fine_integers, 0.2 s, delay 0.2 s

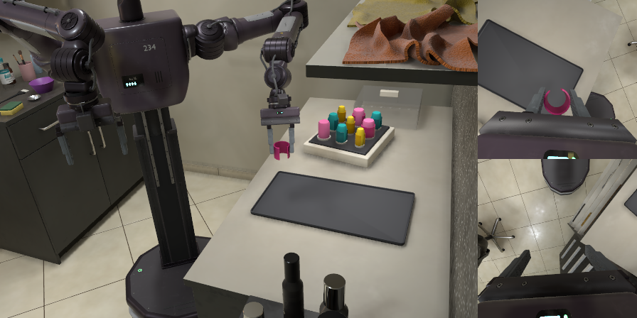R 540 -134 328, 0 0 -100, 0 100 0, 110. L 400 349 162, 38 -11 -92, -28 -96 0, 47. Base. Camera 1476 4 780, -85 17 -49, 24 97 -9
53964,-13353,32795,5,-31393,29,11000,39963,34890,16245,29898,-4326,6105,4663,0,0,0

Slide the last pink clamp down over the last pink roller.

53916,-13338,32825,4,-31410,15,11000,35470,39816,16249,30744,53,6273,4324,-2,4,0
